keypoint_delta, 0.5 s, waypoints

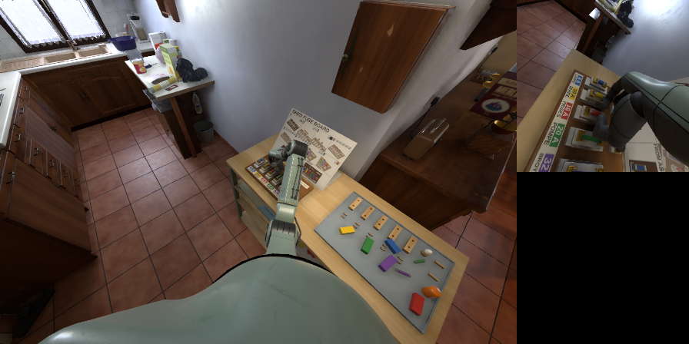R 91 707 631, 0 100 0, -42 0 91, 7, tips 23 36 128, 25 71 130, 8 53 77, -14 52 68. Base. Camera 1614, 0 76 65, 100 0 0

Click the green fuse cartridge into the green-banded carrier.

R585485433494501503503501497t500502500i499503500m499499512r501496512
